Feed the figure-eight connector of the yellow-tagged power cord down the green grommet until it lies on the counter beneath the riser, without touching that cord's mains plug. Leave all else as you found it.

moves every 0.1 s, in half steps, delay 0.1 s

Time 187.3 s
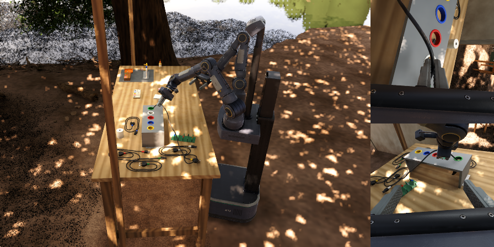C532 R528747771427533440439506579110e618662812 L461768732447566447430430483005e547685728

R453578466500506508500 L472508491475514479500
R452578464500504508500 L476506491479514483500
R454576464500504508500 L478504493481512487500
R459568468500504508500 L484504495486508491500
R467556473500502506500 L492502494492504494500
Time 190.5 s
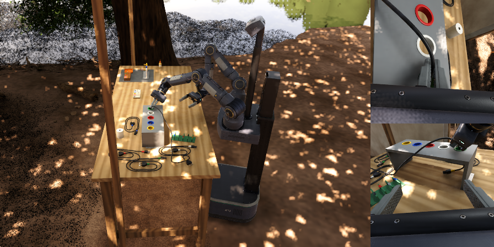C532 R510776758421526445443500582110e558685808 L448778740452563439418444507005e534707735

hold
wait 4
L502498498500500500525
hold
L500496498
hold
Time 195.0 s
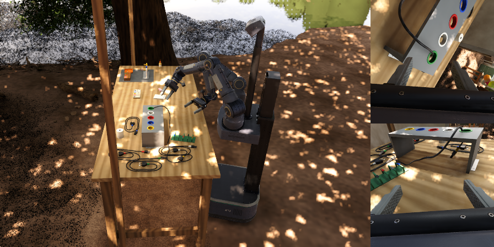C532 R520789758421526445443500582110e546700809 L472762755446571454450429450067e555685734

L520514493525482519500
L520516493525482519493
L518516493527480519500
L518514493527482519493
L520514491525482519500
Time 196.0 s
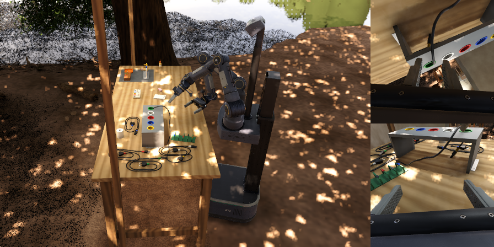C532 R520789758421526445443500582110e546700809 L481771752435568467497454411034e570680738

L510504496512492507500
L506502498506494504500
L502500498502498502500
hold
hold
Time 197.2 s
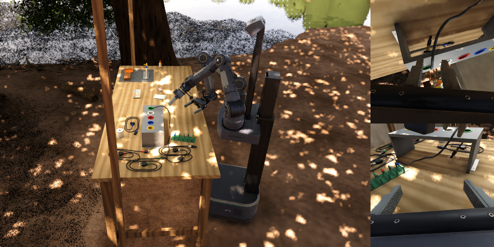C532 R520789758421526445443500582110e546700809 L481775750433567468506463407030e572683742

L475530485
L482520489
L490512492
L496502496
hold
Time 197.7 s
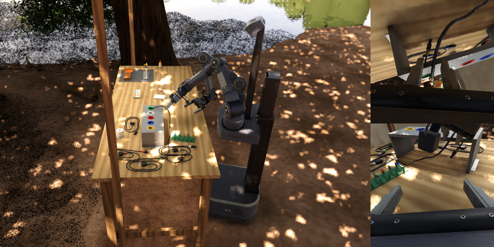C532 R520789758421526445443500582110e546700809 L474782747433567469506463407030e567688745

hold
L502500498500500500469
Le492498496
hold
hold
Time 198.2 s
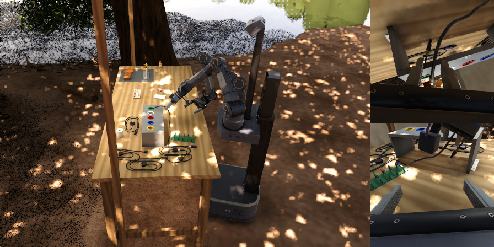C532 R520789758421526445443500582110e546700809 L474782746433567468506463407030e566688744

hold
hold
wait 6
L502496498
hold
hold
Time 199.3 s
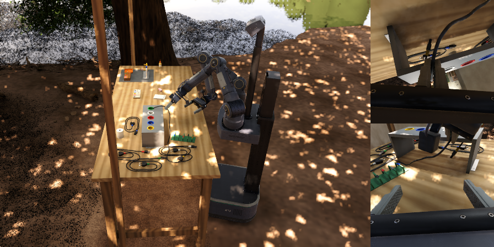C532 R520789758421526445443500582110e546700809 L474782746432567469506463407005e566688744

hold
L502496498498500498500
L502490498496502494500
L500484498490506490500
L498478496483510487500
L496476494477514481500
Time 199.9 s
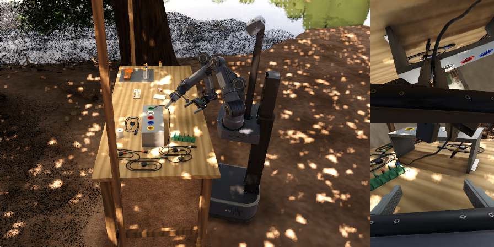C532 R520789758421526445443500582110e546700809 L474780746435568467501457410005e564686741

L492476494475516479500
L488480491475514479500
L483484487475514479500
L481486485475516479500
L481486483475516479500
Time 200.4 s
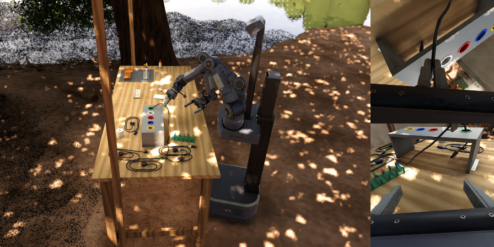C532 R520789758421526445443500582110e546700809 L470775744444572459479440423005e555684734

L481488483475516479500
L479490483475516479500
L479492483473516479500
L479494483473514481500
L477498483475514481500
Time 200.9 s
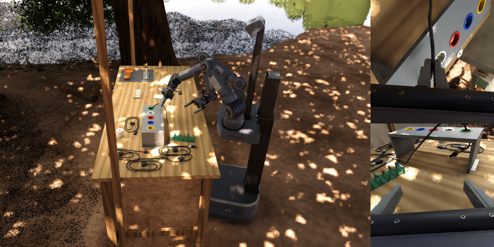C532 R520789758421526445443500582110e546700809 L465772740452572449455430444005e547687731

L477500483475516479500
L475504481475516479500
L475504481475516481500
L477504483477514481500
L481500487479512485500
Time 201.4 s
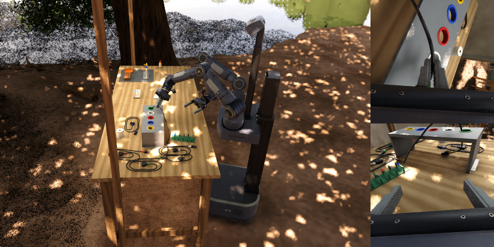C532 R520789758421526445443500582110e546700809 L458773735458567439435431468005e540695731

L488500489486508489500
L494500492492506492500
hold
hold
hold
L498500502
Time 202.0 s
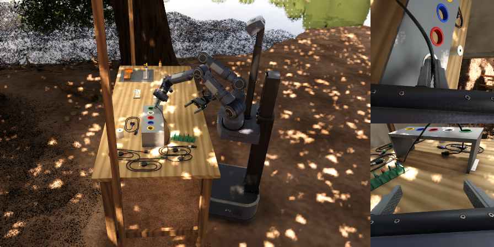C532 R520789758421526445443500582110e546700809 L455774734460565435428434479005e537699732

L494504508
L489510514
L485514521
L483516525
L483514525
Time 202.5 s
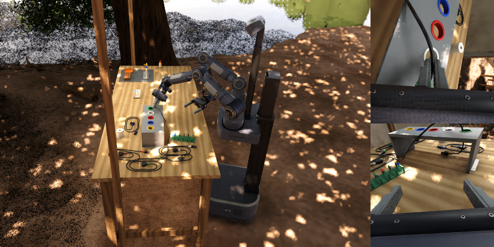C532 R520789758421526445443500582110e546700809 L453776737460565435428434478005e535705733

L487510517
L492506510
hold
hold
hold
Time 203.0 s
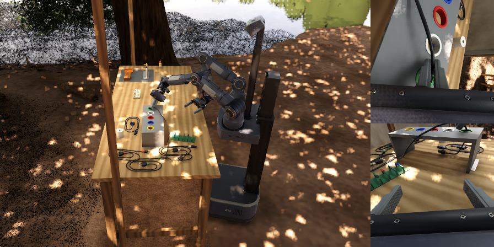C532 R520789758421526445443500582110e546700809 L449778741460565435428434478005e532712736

L500496498500500500525
L502494500500500500539
L504488504
L508480510500500500540
L515472515500500500540
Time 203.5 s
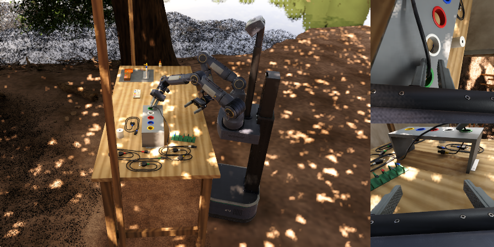C532 R520789758421526445443500582110e546700809 L449777742460565435428434479025e532712736

L517466519500500500540
L515468519500500500540
L515468519500500500533
L521456529
L528442537500500500510
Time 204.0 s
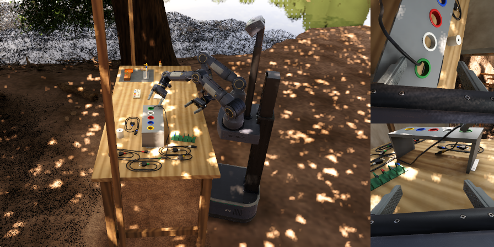C532 R520789758421526445443500582110e546700809 L453769747460565435428434479097e535709737

L532434543
L530434541
L523448531
L517466519
L508484508
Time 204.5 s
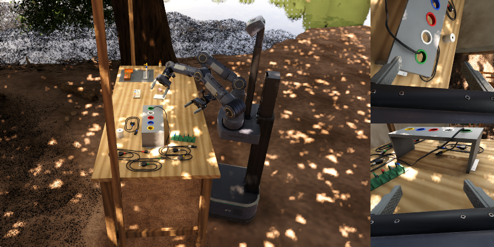C532 R520789758421526445443500582110e546700809 L460754758460565436428434479107e540708741

hold
L502498496
hold
hold
hold
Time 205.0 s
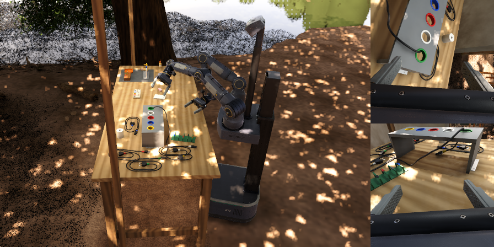C532 R520789758421526445443500582110e546700809 L460752759460565435428434479107e540709742

hold
hold
hold
hold
hold
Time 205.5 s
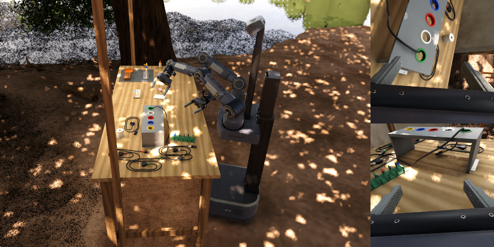C532 R520789758421526445443500582110e546700809 L460752759460565435428434479107e540709742

done
